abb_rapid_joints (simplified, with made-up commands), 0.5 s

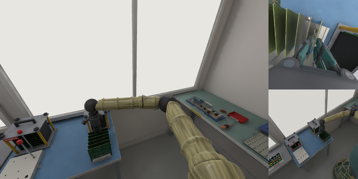R joints 85 19 89 97 85 88 -17, 704 105 989, 0 0 -100, 100 9 0, 13. Torso joints 740. Base. Camera 138 -24 1616, 85 -23 -48, -26 -97 0
MoveAbsJ [84.7,19.1,89.0,97.1,85.0,87.9,-17.1], v10, fine, tool0;
g_MoveTo 13.0;
Set_torso [739.9];
Set_base [0.0,0.0,0.0];

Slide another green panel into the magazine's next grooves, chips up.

MoveAbsJ [84.5,19.1,88.8,97.1,84.8,87.7,-17.2], v10, fine, tool0;
g_MoveTo 0.0;
